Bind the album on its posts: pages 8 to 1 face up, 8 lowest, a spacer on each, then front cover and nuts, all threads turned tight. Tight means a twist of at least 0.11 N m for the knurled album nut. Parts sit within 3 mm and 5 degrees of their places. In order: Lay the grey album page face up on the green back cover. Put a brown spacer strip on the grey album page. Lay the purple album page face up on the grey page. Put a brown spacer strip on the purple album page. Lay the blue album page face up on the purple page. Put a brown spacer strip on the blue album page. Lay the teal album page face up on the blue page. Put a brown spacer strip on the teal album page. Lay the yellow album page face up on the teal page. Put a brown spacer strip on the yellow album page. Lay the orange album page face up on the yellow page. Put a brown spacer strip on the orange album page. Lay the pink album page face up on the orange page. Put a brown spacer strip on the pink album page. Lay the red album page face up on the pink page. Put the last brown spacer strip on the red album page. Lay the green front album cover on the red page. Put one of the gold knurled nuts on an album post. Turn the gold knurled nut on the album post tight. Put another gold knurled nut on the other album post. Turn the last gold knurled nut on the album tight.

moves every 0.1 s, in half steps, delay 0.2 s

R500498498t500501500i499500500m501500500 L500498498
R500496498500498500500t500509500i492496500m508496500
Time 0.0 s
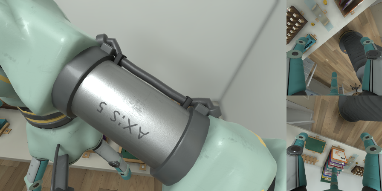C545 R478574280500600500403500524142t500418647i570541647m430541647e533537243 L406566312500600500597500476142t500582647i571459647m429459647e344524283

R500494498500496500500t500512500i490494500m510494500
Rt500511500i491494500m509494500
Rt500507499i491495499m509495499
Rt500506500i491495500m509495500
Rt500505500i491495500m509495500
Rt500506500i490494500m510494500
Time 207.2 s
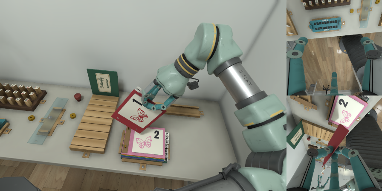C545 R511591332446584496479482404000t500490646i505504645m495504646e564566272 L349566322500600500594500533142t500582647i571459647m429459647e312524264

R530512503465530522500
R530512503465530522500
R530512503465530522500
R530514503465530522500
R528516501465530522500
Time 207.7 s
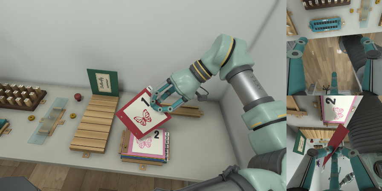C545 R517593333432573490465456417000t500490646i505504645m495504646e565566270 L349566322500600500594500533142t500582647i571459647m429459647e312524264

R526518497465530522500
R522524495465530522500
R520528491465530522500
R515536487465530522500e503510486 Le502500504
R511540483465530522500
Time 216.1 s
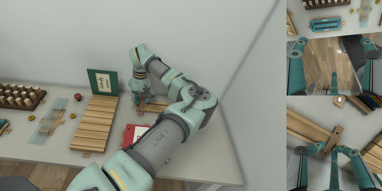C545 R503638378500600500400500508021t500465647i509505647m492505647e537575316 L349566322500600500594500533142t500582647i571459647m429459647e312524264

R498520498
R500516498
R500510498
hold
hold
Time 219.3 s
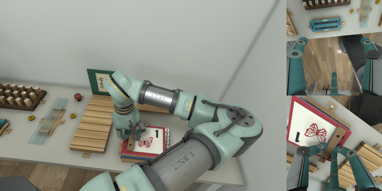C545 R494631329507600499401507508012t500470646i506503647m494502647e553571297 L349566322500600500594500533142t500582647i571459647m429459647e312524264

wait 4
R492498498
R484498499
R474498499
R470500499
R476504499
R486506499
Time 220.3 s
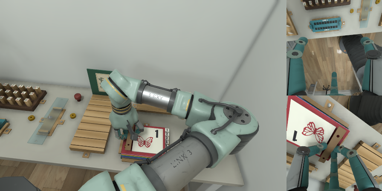C545 R491632329507600499401507508012t500470646i506503647m494502647e551572300 L349566322500600500594500533142t500582647i571459647m429459647e312524264

R494508498
R498510498
R500510498
R500508498
hold
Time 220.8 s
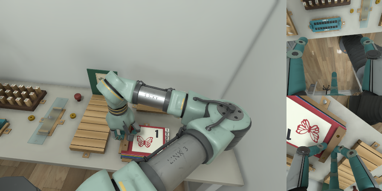C545 R490634329507600499401507508012t500470646i506503647m494502647e550573302 L349566322500600500594500533142t500582647i571459647m429459647e312524264

Rm510495494
R500502498
hold
hold
Rt500496500i501502500m498502500
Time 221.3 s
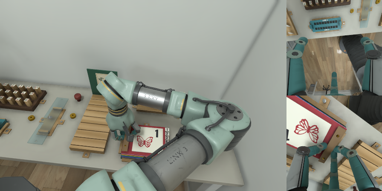C545 R490634329507600499401507508012t500470647i506502647m495502647e550573302 L349566321500600500594500533142t500582647i571459647m429459647e312524264

hold
hold
Rt500498500i501503500
Rt500499500i501504500m499503500
Ri500504500
Rt500501500i500504500m500504500
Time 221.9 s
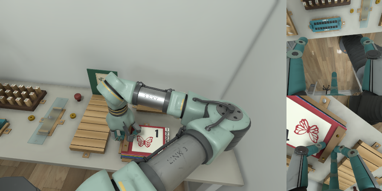C545 R490634330507600499401507508017t500466647i507503646m493503646e550573302 L349566322500600500594500533142t500582647i571459647m429459647e312524264

Ri501504500m499504500
Rt500501500i503501500
Ri502499501m497504502
Rm497501502
Rt500500501m498499501
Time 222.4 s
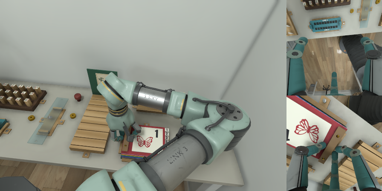C545 R490634330507600499401507508022t500467646i510507647m492508646e550573302 L349566322500600500594500533142t500582647i571459647m429459647e312524264

Rt500499501
hold
Rt500504500i498498500m502498500
hold
Rt500504500
Rt500505499i497499499m502499499
Rt500506499i497498499m503498499
Rt500506499
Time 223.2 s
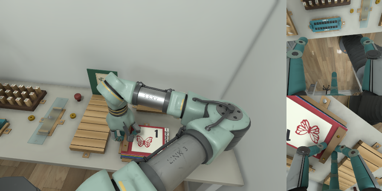C545 R490634329507600499401507508018t500470647i508505647m491505647e550573302 L349566322500600500594500533142t500582647i571459647m429459647e312524264

Rt500506498i497496498m502497499
Rm502496499
Rt500505499i497495498m502495499
Ri498495498m502495498
hold
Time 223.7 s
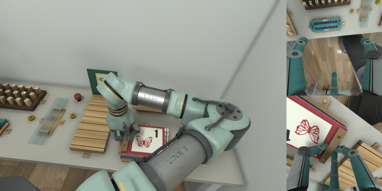C545 R490634329507600499401507508015t500472647i507505647m492505647e550573302 L349566322500600500594500533142t500582647i571459647m429459647e312524264

hold
Rt500497499i502501500m498501500
Rt500498499
Rt500497499
Rt500496500i502501500m498501500
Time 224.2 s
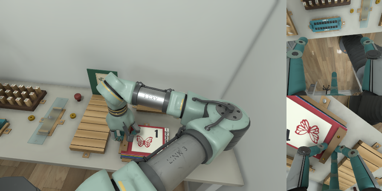C545 R490634329507600499401507508017t500470646i508505647m491505647e550573302 L349566322500600500594500533142t500582647i571459647m429459647e312524264

Rt500495500i501500500m499500500
Rt500493501i499500500m500500501
Rt500494501i499500500m501500500
Rt500495502
hold
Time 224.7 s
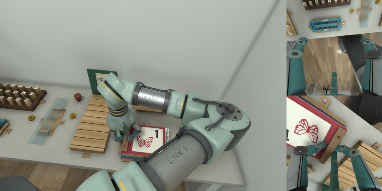C545 R490634329507600499401507508022t500465646i509506647m490506648e550573302 L349566322500600500594500533142t500582647i571459647m429459647e312524264

Rt500497502
Rt500498501
Rt500499500
hold
hold
Rt500503500i498498499m502498499
Rt500503501
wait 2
Ri499500500
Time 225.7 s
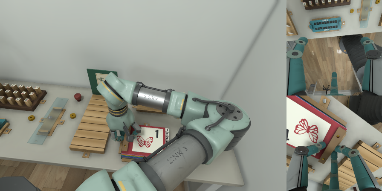C545 R490634329507600499401507508018t500467648i508504646m492504647e550573302 L349566322500600500594500533142t500582647i571459647m429459647e312524264

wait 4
Rt500496500i502501500m498501500
hold
Rt500496500m498502500
Rt500495500i502501500
Rt500494500
Rt500494501
Rt500494501
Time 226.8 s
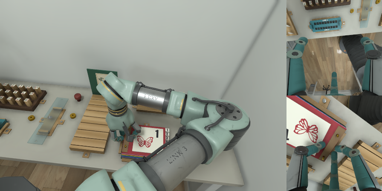C545 R489634330507600499401507508023t500464647i510506646m490506647e550573302 L349566322500600500594500533142t500582647i571459647m429459647e312524264

Rt500496501
Rt500498501
Rt500500501
Rt500501501
Rt500501501
Rt500500501
Rt500499501
R498498498t500508499i504502500m495502500
R498482498500494500500t500516498
R498462500500488502500t500517498m496502500
R501438514500476502500t500503499i499499499m502499499
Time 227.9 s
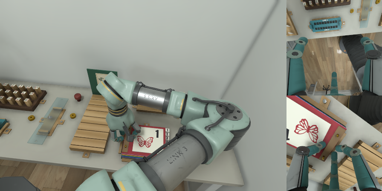C545 R490633329507600499401507507021t500476647i513507646m486507646e550573302 L349566322500600500594500533142t500582647i571459647m429459647e312524264

R503420528500464502500t500503498i493496496m508496496
R506414544500456502500t500503497i492495495m509495495
R506416550498452502500t500504500i503502501m497502501e487466519 Le502502506
R506418556498450502500
R506420556498450500500t500501502
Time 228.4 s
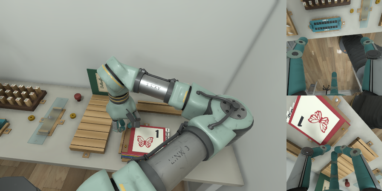C545 R490621335506600500401506485009t500482645i508504643m492504643e549569303 L349566322500600500594500533142t500582647i571459647m429459647e312524264

R507420558500450500500t500501500i499500500m501499500
R506420556500450500500t500506497i491495495m509495495
R505422558500448502500t500501501i501501501m499501501
R503426558498448502500t500499501
R491436560498448502500
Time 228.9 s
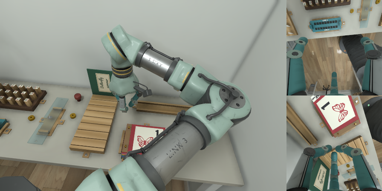C545 R492604348504600501413504450010t500485646i510506645m490506645e546562307 L349566322500600500594500533142t500582647i571459647m429459647e312524264

R479450561498450500500
R461466564500450500500
R447480566500450500500
R435490569500450502500m499500500
R431496571500450502500
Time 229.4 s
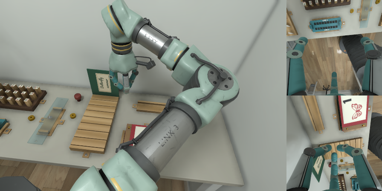C545 R488597360503600501432503426017t500483646i514508647m486508647e538556315 L349566322500600500594500533142t500582647i571459647m429459647e312524264

R429500571500450502500
R429500571500450502500
R429500569500450502500
R429498569500450502500
R429498569500450502500
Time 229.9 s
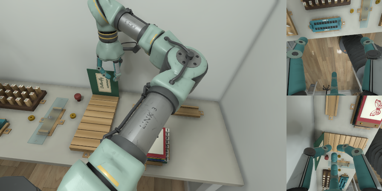C545 R474597374501600500461501408017t500483646i514508647m485508647e523552325 L349566322500600500594500533142t500582647i571459647m429459647e312524264

R431498567500452502500
R446504552500462502500
R463508534500474500500
R483508515
R494504504502494500500
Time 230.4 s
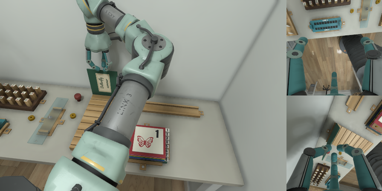C545 R462598387500600499490499400017t500483646i514508647m485508647e507550332 L349566322500600500594500533142t500582647i571459647m429459647e312524264

hold
hold
hold
hold
hold
R500502498
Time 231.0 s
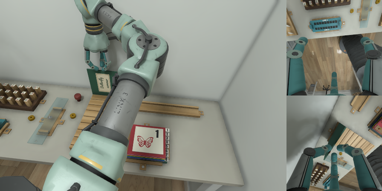C545 R462599387500600500492500400017t500483646i514508647m485508647e506551333 L349566322500600500594500533142t500582647i571459647m429459647e312524264

R500510498
R500518498
R500526498
R500530498
R500530498
R500526496
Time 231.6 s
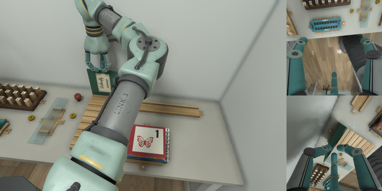C545 R462602388500600500492500400017t500483646i514508647m485508647e507553333 L349566322500600500594500533142t500582647i571459647m429459647e312524264

R500518496
hold
hold
hold
hold
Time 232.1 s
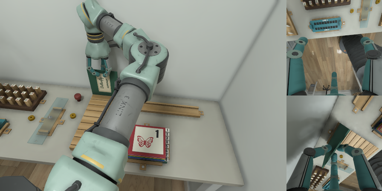C545 R462607388500600500492500400017t500483646i514508647m485508647e507556333 L349566322500600500594500533142t500582647i571459647m429459647e312524264

Rt500503500i496498500m504498500
Rt500504500i496497500m505498500
Rt500504500i495497500m505497500
Rt500504501i495497500m505497500
Rt500504501i495497500m505497500
Rt500499500i495497500m503498500
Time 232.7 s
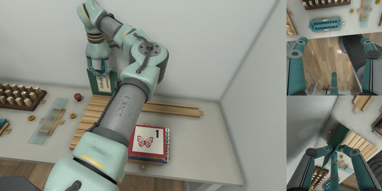C545 R462607388500600500492500400007t500488647i509506647m491506647e507556333 L349566322500600500594500533142t500582647i571459647m429459647e312524264

Rt500507496i492495495m508495495
Rt500518489i480488484m520488484
Rt500528482i471482472m530482473
Rt500529480i469481469m531481470
R498494496t500528481m531481470
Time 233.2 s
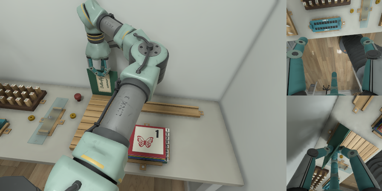C545 R462607388500600500492500400000t500490646i505504646m495504645e507556333 L349566322500600500594500533142t500582647i571459647m429459647e312524264

R498480496
R500460496
R504432498500500502500
R516412495500500504500
R552416492501500514500
R592434488501500524500
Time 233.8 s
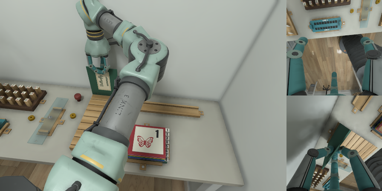C545 R462601388500600500492500400000t500490646i505504646m495504645e507551333 L349566322500600500594500533142t500582647i571459647m429459647e312524264

R628458486501500532500
R646472488504500536500
R654478487504500538500
R654482485504500540500
R651482483502500540500
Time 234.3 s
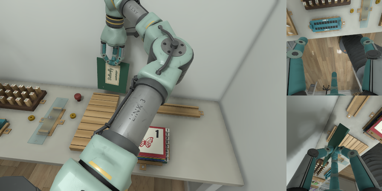C545 R481590386482598501492500400000t500490646i505504645m495504645e526551323 L349566321500600500594500533142t500582647i571459647m429459647e312524264

R645484482502502540500
R627490474494508536500
R605498465486516535500
R574506459475522531500
R550510454469528527500
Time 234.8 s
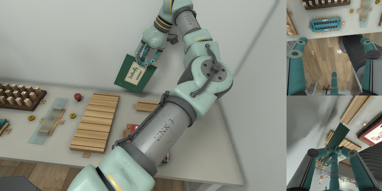C545 R511588382455589501489496401000t500490646i505504645m495504645e539555313 L349566322500600500594500533142t500582647i571459647m429459647e312524264

R536514452465528524500
R530514451463530524500
R530514449463528524500
R528514449463528524500
R528516449463528524500
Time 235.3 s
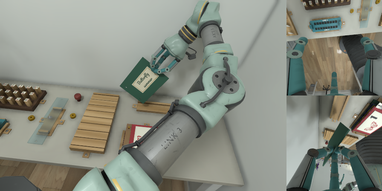C545 R518590374441580494475474407000t500490646i505504645m495504645e544558309 L349566322500600500594500533142t500582647i571459647m429459647e312524264

R528516451463530524500
R528516449463530524500
R528516449463530524500
R526520445465528524500
R522524443465528524500
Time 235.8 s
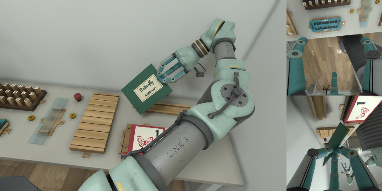C545 R524594365427567488464448423000t500490646i505504645m495504645e549563303 L349566322500600500594500533142t500582647i571459647m429459647e312524264

R517530439465528524500
R513534435463528524500
R509540430463530524500
R505544426463530524500
R503548424463530524500
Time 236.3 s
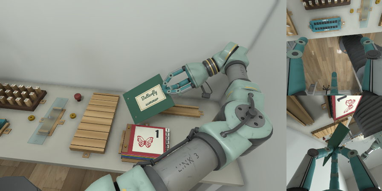C545 R527599354415552489462425446000t500490646i505504645m495504645e556568291 L349566322500600500594500533142t500582647i571459647m429459647e312524264

R503550424463530524500
R503552424463528524500
R503552424465530524500
R503550424465530524500
R503550424465528524500
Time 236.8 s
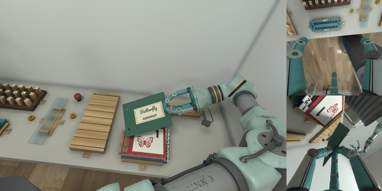C545 R528609340407536496467409474000t500490646i505504645m495504645e563569276 L349566322500600500594500533142t500582647i571459647m429459647e312524264

R501552432469526521500e512500457
R500552444473520517500
R500542462482514511500
R499528478
R500514490
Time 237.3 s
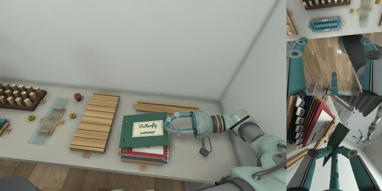C545 R528620327403521507479402500000t500490646i505504645m495504645e565568268 L349566321500600500594500533142t500582647i571459647m429459647e312524264

hold
hold
R498498498
hold
hold
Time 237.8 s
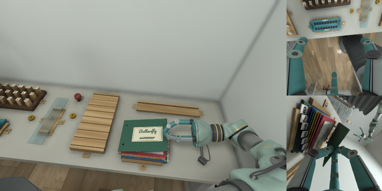C545 R528623326403521508479402502000t500490646i505504645m495504645e565568268 L349566322500600500594500533142t500582647i571459647m429459647e312524264

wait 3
R498492496
R500488496500502500500
R508488496
R516490495
R516496497
R510500498
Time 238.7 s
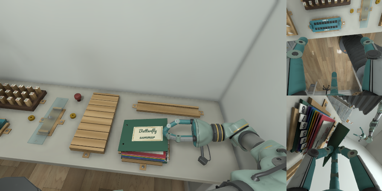C545 R529621326403521509479402502000t500490646i505504645m495504645e565568267 L349566322500600500594500533142t500582647i571459647m429459647e312524264

hold
hold
hold
hold
hold
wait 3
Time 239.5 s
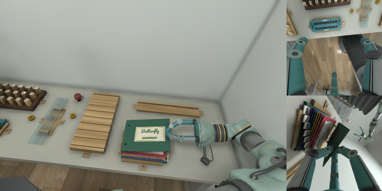C545 R530622326403521509479402502000t500490646i505504645m495504645e565568268 L349566322500600500594500533142t500582647i571459647m429459647e312524264

hold
R498498496
R498502496
R500506496
R500508498
R500510498
R498508498
R498508496
R500506496
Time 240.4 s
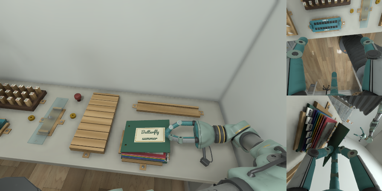C545 R531624326403521509479402502000t500490646i505504645m495504645e565569269 L349566322500600500594500533142t500582647i571459647m429459647e312524264

hold
R500500498
hold
hold
Rt500496497i501499497m499499497
Rt500490498i508503500m492504500
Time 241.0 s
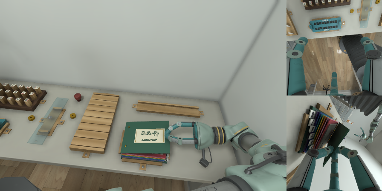C545 R531625326403521509479402502000t500490646i505504645m495504645e565569270 L349566322500600500594500533142t500582647i571459647m429459647e312524264

Rt500490497i508504500m492504500
Rt500490497i510506502m490506502
Rt500486500i511506502m489506502
Rt500486503i510506502m490506502
Rt500491505i507504501m493504501
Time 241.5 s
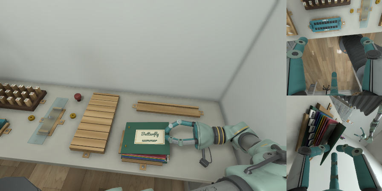C545 R531625326403521509479402502026t500474643i516509646m484509646e565569270 L349566322500600500594500533142t500582647i571459647m429459647e312524264

Rt500502505
Rt500508504
Rt500513502
Rt500519497
Rt500519492
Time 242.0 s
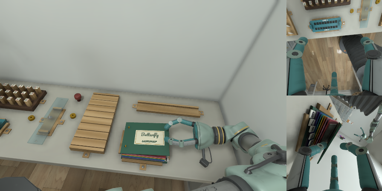C545 R531625326403521509479402502037t500473650i523513647m477513647e565569270 L349566322500600500594500533142t500582647i571459647m429459647e312524264

Rt500508494
Rt500496496
Rt500487501
Rt500483502
Rt500480503
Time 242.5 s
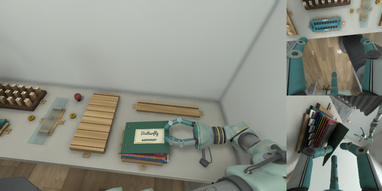C545 R531625326403521509479402502032t500482643i523513647m477513647e565569270 L349566322500600500594500533142t500582647i571459647m429459647e312524264

Rt500482503
Rt500492503
Rt500508502
Rt500514500i499500500m501499500
R500496498500500494500t500504498i493496498m507496498
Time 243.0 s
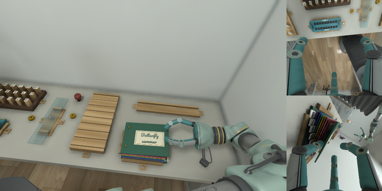C545 R531625326403521509479402502044t500463648i523513647m477513647e565569270 L349566322500600500594500533142t500582647i571459647m429459647e312524264

R504496498499500488500t500506495i484491493m516491493
R508496496499500476500t500505499i501500500m499501500
R512498495498500464500t500506500
R514496495496500454500t500504501
R516494499496500450500t500503501m496502501e508478458
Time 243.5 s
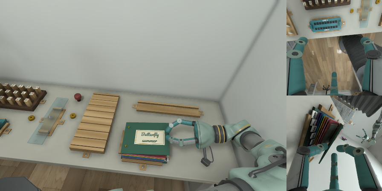C545 R532626326405530508470405503029t500474646i518510645m482511645e565567267 L349566322500600500594500533142t500582647i571459647m429459647e312524264

R512486507498500448500t500501501
R509476520498500448500t500499500
R503470526498502446500t500498500
R499466528498502446500
R497470522498502448500
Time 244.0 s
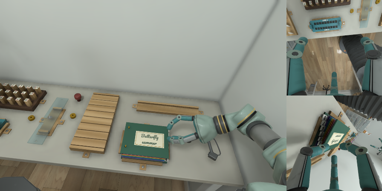C545 R534624328421561507440421505034t500476647i522512646m478513646e566562260 L349566322500600500594500533142t500582647i571459647m429459647e312524264

R497474514498500448500
R492482508496500448500
R486486505496500448500
R462490508496500448500
R431494515498498450500e494504542
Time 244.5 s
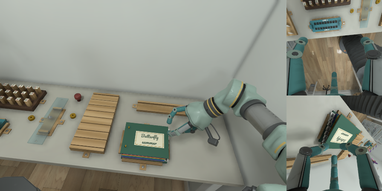C545 R534621331447585505416447507035t500475647i522512646m478513646e566557259 L349566322500600500594500533142t500582647i571459647m429459647e312524264

R397498525498496452500
R373502532498496454500
R359502534498496456500
R353504534500496458500
R351504535500494462500
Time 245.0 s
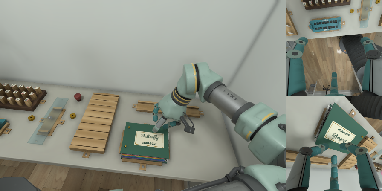C545 R517622336477597501403477506035t500475647i522512646m478513646e564561273 L349566322500600500594500533142t500582647i571459647m429459647e312524264

R351504535501492466500
R351500537501490474500
R351498537501486482500e382554651
R351496535502484490500
R353496534502482496500
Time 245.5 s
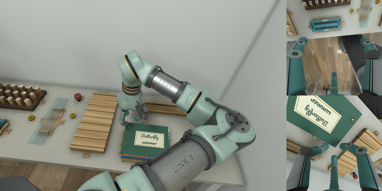C545 R489623343498600500400498500035t500475647i522512646m478513646e547577305 L349566322500600500594500533142t500582647i571459647m429459647e312524264

R353496532500480498500
R353496534500480500500
R353496534500478500500
R353496534502478500500
R353498532502478500500e365488566
